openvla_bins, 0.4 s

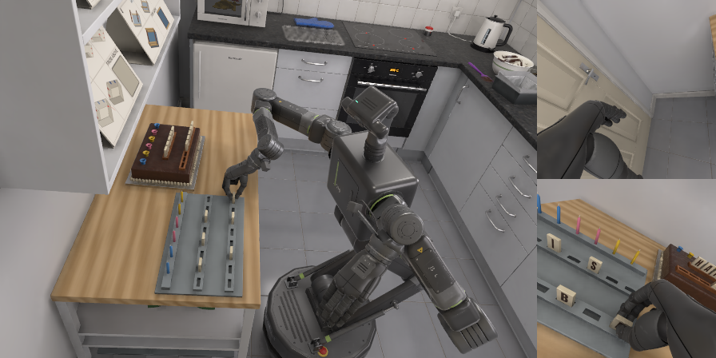R -123 58 1397, -15 87 47, -99 -10 -12, 3, tips 15 38 125, 24 57 126, 6 56 126, -10 40 64, -21 39 58. L 159 267 871, -13 75 65, 74 -36 56, 96, tips 15 12 123, 21 -106 124, 4 -106 125, -13 -107 122, -28 -104 102. Base. Camera 999, 12 -76 -64

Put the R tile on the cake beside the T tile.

114 94 120 128 128 128 0 128 128 128 129 127 128 128 127 127 128 128 125 128 128 126 128 128 128 128 128 128 255 128 128 128 128 128 128 128 128 128 128 128 128 128 128 128 128 128 128
